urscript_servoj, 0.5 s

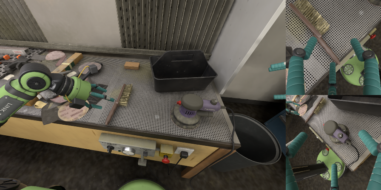R joints 53 74 -17 91 -56 91 -40, 461 -326 283, 31 75 -58, 91 -42 -5, 102. L joints 19 69 -5 132 -91 74 32, 427 219 133, 41 -51 -76, -32 -86 40, 74. Torso joints 611. Camera 129 12 500, 68 10 -72, 15 -99 0
servoj([0.9310, 1.2845, -0.3044, 1.5951, -0.9859, 1.5891, -0.7008]) # right
rq_move(0) # right
servoj([0.3360, 1.2005, -0.0813, 2.2966, -1.5889, 1.2993, 0.5641]) # left
rq_move(70) # left
set_torso([0.611])

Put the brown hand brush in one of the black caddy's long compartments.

servoj([0.9310, 1.2841, -0.3042, 1.5940, -0.9850, 1.5899, -0.7017]) # right
servoj([0.6531, 1.0471, -0.4960, 2.4004, -2.0030, 1.6510, 0.9108]) # left
rq_move(94) # left
